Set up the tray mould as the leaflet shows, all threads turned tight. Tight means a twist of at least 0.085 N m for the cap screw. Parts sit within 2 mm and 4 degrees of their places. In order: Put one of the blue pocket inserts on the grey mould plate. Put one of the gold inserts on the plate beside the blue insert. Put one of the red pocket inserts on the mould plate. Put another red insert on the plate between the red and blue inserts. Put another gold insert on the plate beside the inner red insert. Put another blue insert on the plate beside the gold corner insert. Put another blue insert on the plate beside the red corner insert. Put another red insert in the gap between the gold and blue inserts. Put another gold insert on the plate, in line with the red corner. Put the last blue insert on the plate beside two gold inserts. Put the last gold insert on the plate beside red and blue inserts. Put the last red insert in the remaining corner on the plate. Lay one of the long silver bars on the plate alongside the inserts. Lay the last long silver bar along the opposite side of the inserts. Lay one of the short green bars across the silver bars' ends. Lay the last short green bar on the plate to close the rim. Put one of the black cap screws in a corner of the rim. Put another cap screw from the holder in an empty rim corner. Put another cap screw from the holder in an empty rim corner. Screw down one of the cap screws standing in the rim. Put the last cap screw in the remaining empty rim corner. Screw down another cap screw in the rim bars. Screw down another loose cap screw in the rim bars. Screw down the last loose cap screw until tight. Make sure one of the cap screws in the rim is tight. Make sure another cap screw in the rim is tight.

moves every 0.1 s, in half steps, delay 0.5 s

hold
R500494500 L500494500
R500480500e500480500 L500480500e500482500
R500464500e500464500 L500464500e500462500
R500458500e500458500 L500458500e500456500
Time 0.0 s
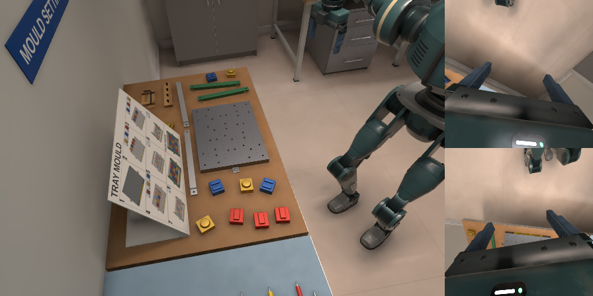C549 R578638487499600500550501414110e595595559 L631646337500600500551500414110e704604325

R500458500e500458500 L500458500e500460500
R500468500e499466502 L500468500e500464500
R500486500 L500486500
hold
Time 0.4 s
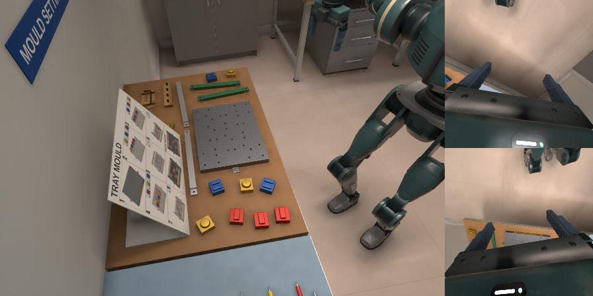C549 R578633487499600500550501414110e595591559 L631642337500600500551500414110e704600325

hold
hold
hold
hold
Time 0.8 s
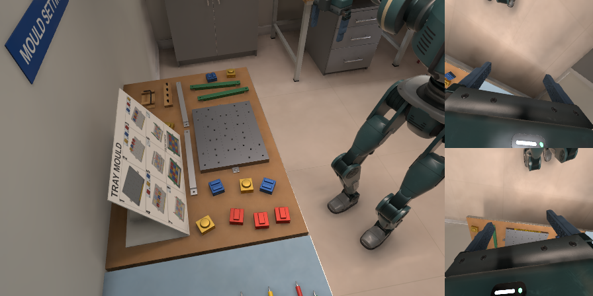C549 R578627487499600500550501414110e595584559 L631635337500600500551500414110e704593325

L500502500
L496508499
L492520501498500499500
L486530502e484516495
L483538502498500499500e481528492
L482548503498500499500e478534493
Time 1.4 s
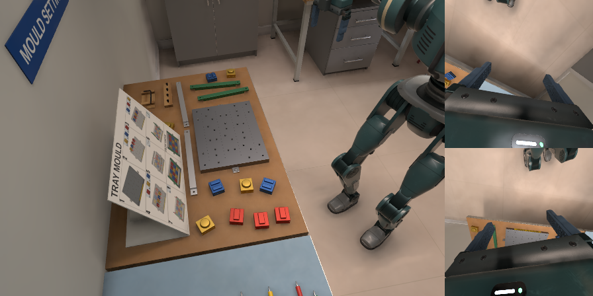C549 R578627487499600500550501414110e595584559 L631635337500600500551500414110e704593325

L479554507e477534494
L480560509497502500500e475536496
L480562512e478544495
L482562513502500501500e483546496
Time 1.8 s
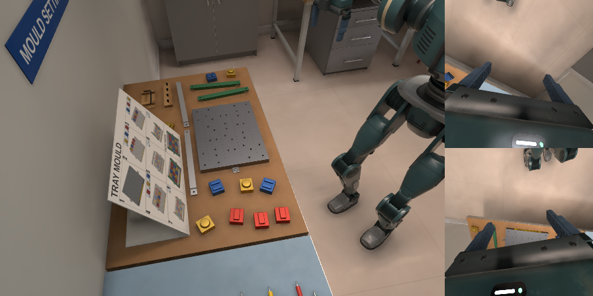C549 R578627487499600500550501414110e595584559 L629640337501600499551499414110e701596324

Re498500499 L486560514e486546499
L489556514502498501500e486544502
L492550514502498501500e490540503
L493542512502498501500e496534502
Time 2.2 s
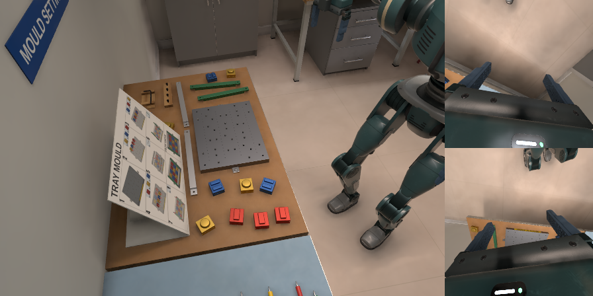C549 R578627487499600500550501414110e595584559 L624653339501600497550497414110e696605323

L495530509e496524502
L499518507502500501500e502516501
L499508504
hold
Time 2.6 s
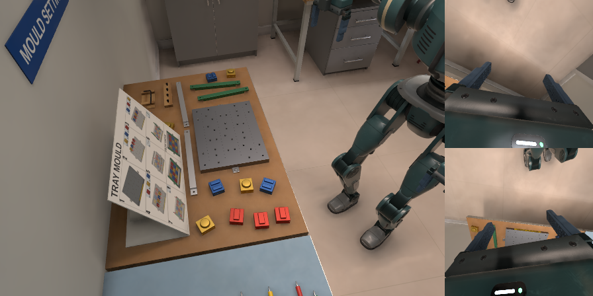C549 R578627487499600500550501414110e595584559 L621667342501600499551499414110e693615323

L500500500
hold
hold
hold
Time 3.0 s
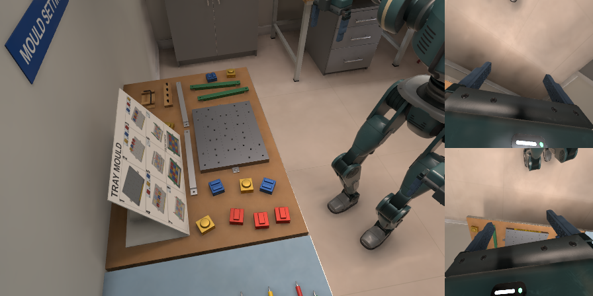C549 R578627487499600500550501414110e595584559 L620672344500600500552500414110e692619323

R495502503500502500500
R487506507497506500500
R478510511494508501500e504524514
R472516516493510499500e506532515
R467522519493514499500e503548518
R464530520491514498500e502556514
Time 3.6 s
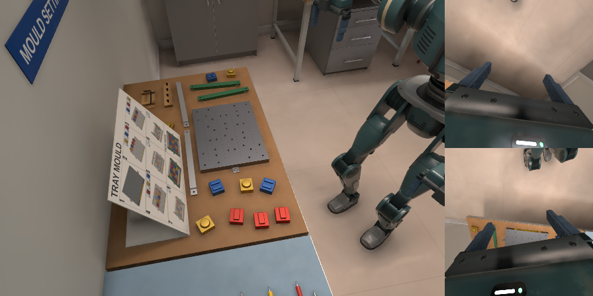C549 R578627487499600500550501413110e595585559 L620672344500600500552500414110e692619323

R461538517491514498500e497566510
R460548512492514497500e490568503
R461556504494512495500e487574497 Le498498499
R463562496494508495500e483578489
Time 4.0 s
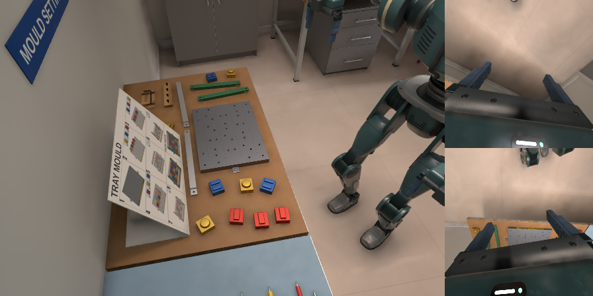C549 R572630490499600495543496410110e596593562 L620672344500600500552500414110e693619323

R465566483495504496500e478580480
R471572472499500494500e471576469
R477568458501496496500e465570457
R482562449504494498500e463562450
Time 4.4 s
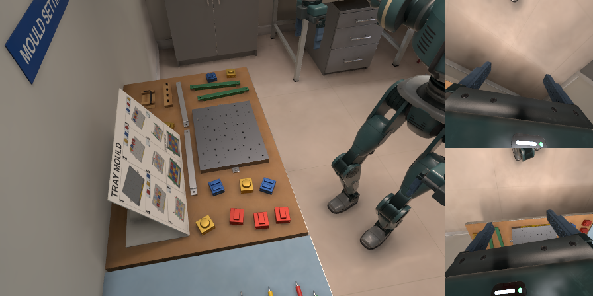C549 R562642492502599487533487406110e594608563 L620672344500600500552500414110e693618323

R484556443504490501500e462552444
R487550439506488502500e464544443
R490542438509486505500e463532440
R492534440509486507500e467524443
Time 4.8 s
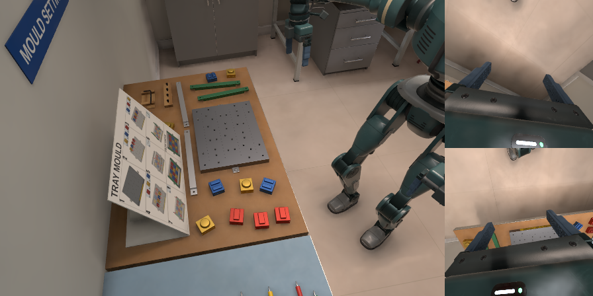C549 R556655486505599486532485407110e587625556 L620672344500600500552500414110e693619323

R496524448508486506500e473516448
R498518455508488506500e476510453
R497514465507490508500e482504465
R497510475503492505500e487502474
